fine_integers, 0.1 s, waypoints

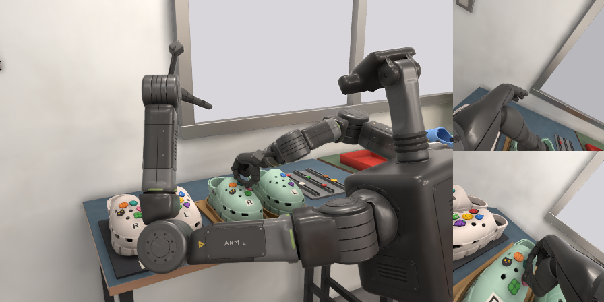R 529 96 110, 36 10 -93, 93 4 37, 0, tips 17 41 104, 20 51 105, 6 44 66, -10 41 59, -22 41 53. L 561 231 360, 21 -90 -38, -98 -21 -3, 96, tips 15 12 123, 21 -106 124, 4 -106 125, -13 -107 122, -28 -104 102. Base. Camera -279 761 509, 76 -58 -27, -61 -79 -3
52898,9619,11018,19852,21134,4825,0,1730,4080,10424,1956,5093,10542,615,4357,6590,-965,4140,5850,-2176,4121,5310,56092,23092,36015,16710,-13783,11500,9600,1505,1198,12309,2111,-10565,12424,397,-10619,12530,-1256,-10690,12154,-2814,-10437,10222,0,0,0

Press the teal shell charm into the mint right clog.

53203,9558,9366,19919,21209,4438,32,2116,6238,8924,2446,3082,9065,611,4401,6436,-1014,4181,5732,-2162,4143,5252,56330,23160,35947,16729,-13737,11471,9600,1502,1195,12310,2112,-10562,12425,397,-10616,12531,-1257,-10692,12154,-2815,-10435,10223,37,30,3
